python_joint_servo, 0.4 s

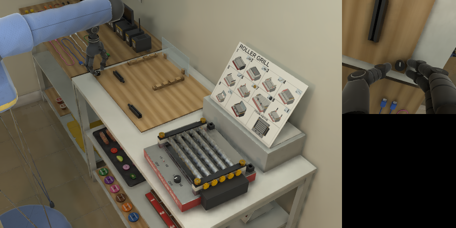R joints 86 -6 -114 76 -65 2 -16, 724 234 924, 0 1 -100, -99 -16 0, 37, tips 0 -31 176, 15 29 178, -15 29 178. Torso joints 908. Base. Camera -150 -1535 2160, 48 61 -63, 78 -62 0
arm.servo_j([1.501, -0.097, -1.998, 1.325, -1.140, 0.028, -0.285])
arm.gripper.move(0.037)
arm.move_thumb(0.000, -0.031, 0.176)
arm.move_index(0.015, 0.029, 0.178)
arm.move_middle(-0.015, 0.029, 0.178)
torso.move(0.908)
base.move(0.000, 0.000, 0.000)

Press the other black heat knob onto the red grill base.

arm.servo_j([1.489, -0.101, -2.007, 1.312, -1.131, 0.024, -0.300])
arm.move_thumb(0.000, -0.030, 0.176)
